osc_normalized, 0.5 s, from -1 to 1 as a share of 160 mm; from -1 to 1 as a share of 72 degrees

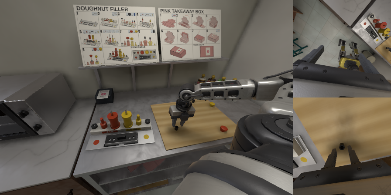R 281 -400 56, 0 0 -100, -51 -86 0, 35. L 330 200 468, 0 0 -100, 0 -100 0, 110. Base. Head -38 36. Camera 109 -53 489, 64 -49 -59, -61 -79 0

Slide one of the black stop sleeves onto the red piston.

[0.002, -0.002, 0.002, -0.001, 0.000, 0.002, 0.42, 0.000, 0.000, 0.000, 0.000, 0.000, 0.000, -1.00, 0.000, 0.000, 0.000, 0.000, 0.000]
